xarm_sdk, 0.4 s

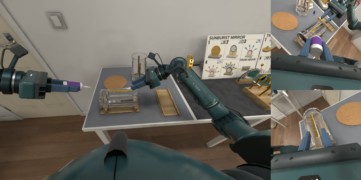R 452 -54 151, 11 85 -51, 97 -21 -15, 32. L 394 176 225, 32 -79 -53, -85 -48 20, 31. Base. Head -8 45. Camera 110 -11 465, 70 -10 -71, -14 -99 0
right.set_servo_cartesian([452.1, -54.2, 151.5, -163.4, -57.7, 63.5])
right.set_gripper_position(246)
left.set_servo_cartesian([394.2, 176.4, 225.2, 159.3, -55.4, -43.4])
left.set_gripper_position(236)
base.move(0.0, 0.0, 0.0)
head.move(-8.1, 45.2)

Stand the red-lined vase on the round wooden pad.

right.set_servo_cartesian([456.3, -76.2, 149.7, -139.0, -56.4, 30.3])
left.set_servo_cartesian([408.4, 189.9, 255.1, 128.9, -54.1, -13.1])
left.set_gripper_position(161)
head.move(-8.0, 45.1)
